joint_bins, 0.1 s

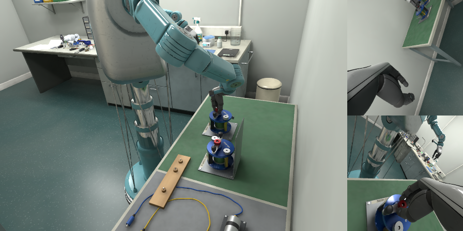R joints 1 75 -37 97 113 -49 -93, 274 -371 118, 0 0 -100, 13 99 0, 15, tips 15 32 124, 24 62 125, 6 62 125. L joints 44 67 -64 104 73 -35 -39, 459 298 210, 31 14 -94, -42 91 0, 11, tips 16 -28 124, 16 -65 125, 6 -43 74. Torso joints 491. Base. Camera -156 -1148 656, 23 81 -53, 94 -33 -9

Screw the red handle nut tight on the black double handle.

129 128 128 128 128 126 127 1 127 123 130 129 131 129 128 130 129 128 128 128 128 128 128 128 29 128 128 128 128 128 128 128 128 128 128 128 128 128
